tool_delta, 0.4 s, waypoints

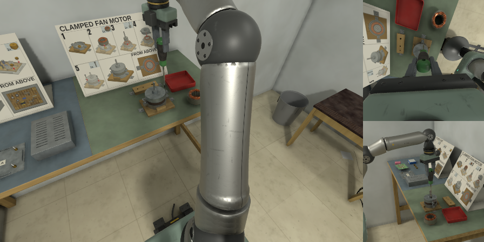R -68 281 605, 0 100 0, 73 0 -69, 32. Base. Camera 540, 0 74 67, 100 0 0

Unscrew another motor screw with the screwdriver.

R479508498499500596492 B500500500
